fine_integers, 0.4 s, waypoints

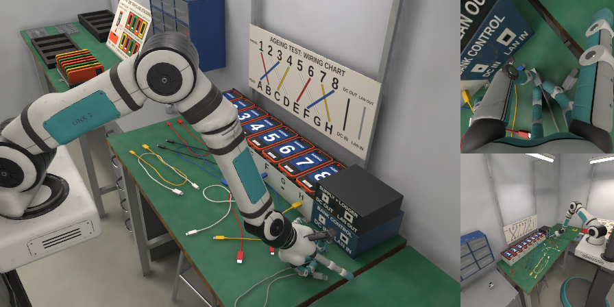R 640 -262 21, 64 -6 -77, -77 7 -64, 20, tips 0 -17 144, 106 -35 135, 11 14 145, -11 15 144, -108 -35 133. Base. Camera 74 -789 861, 42 71 -57, 86 -52 -1
63981,-26168,2117,-17440,19115,-6886,1970,0,-1713,14391,10625,-3467,13510,1075,1422,14457,-1102,1499,14441,-10817,-3535,13325,0,0,0

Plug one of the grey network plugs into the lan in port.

63784,-26179,1787,-17424,19108,-6896,1747,0,-1672,14493,9662,-3144,14166,1028,1323,14507,-1076,1459,14386,-9882,-3227,13997,-5,-3,0
